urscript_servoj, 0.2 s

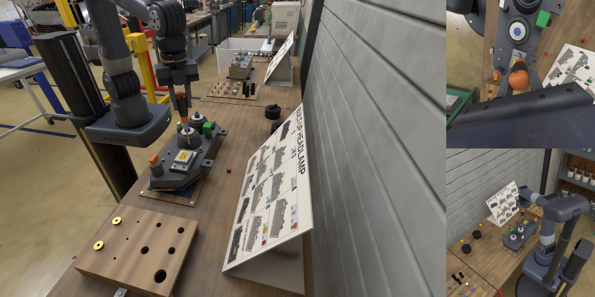R joints 27 13 93 0 73 -150, 389 -169 1130, 0 0 -100, 84 54 0, 32. Torso joints 561. Base. Camera 649 -701 1417, -20 76 -63, 97 23 -3
servoj([0.4752, 0.2339, 1.6238, -0.0011, 1.2822, -2.6207])
rq_move(182)
set_torso([0.561])
set_base([0.000, 0.000, 0.0000])

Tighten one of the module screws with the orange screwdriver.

servoj([0.4878, 0.2329, 1.6279, -0.0009, 1.2791, -2.8504])
rq_move(255)
set_base([0.000, 0.000, -0.0002])
